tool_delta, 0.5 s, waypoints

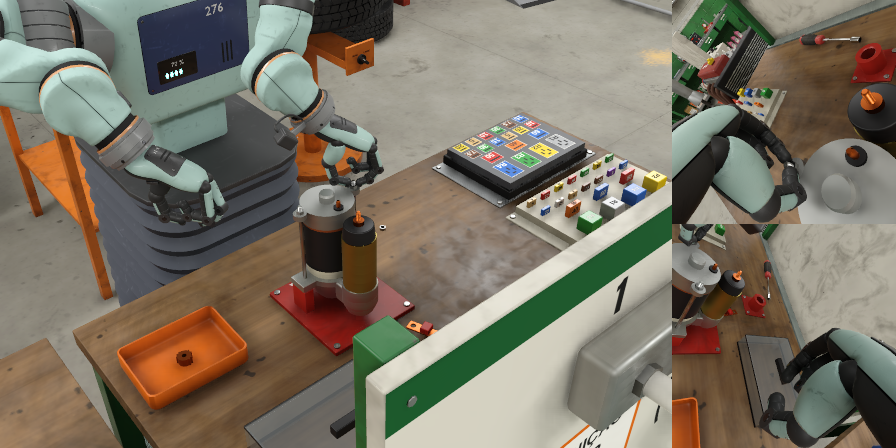R -187 543 727, 1 100 0, 98 -1 -20, 6, tips 14 26 91, 15 53 92, 5 36 62. L 6 616 912, 0 100 0, -99 0 -15, 1, tips 14 -28 91, 16 -47 93, 6 -37 62. Base. Camera 795, -2 60 80, 100 3 0

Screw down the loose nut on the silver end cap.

R500500500500500500499t500500500i500500500m500500500 L502501501500500565499t501493497i501507495m500500495 B500500500
